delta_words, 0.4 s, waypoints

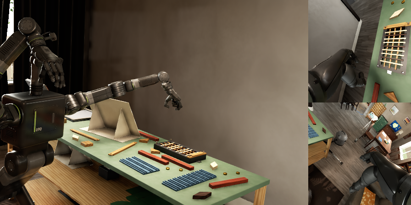R -380 208 1334, 0 100 0, 85 0 -52, 96, tips 15 -12 123, 21 106 124, 4 106 125, -13 107 122, -28 104 102. L 149 470 2219, -16 98 11, -99 -16 4, 22, tips 17 -21 106, 17 -72 107, 6 -44 74, -10 -40 66, -21 -39 59. Base. Camera 1572, 1 19 98, 100 -7 0

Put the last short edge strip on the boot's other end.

R right 3 down 2 near 4 tipaway 0t500500500 L right 2 near 3 tipaway 0 close 1t500500500i500500500m500501499r500500500l500499499 B477505509
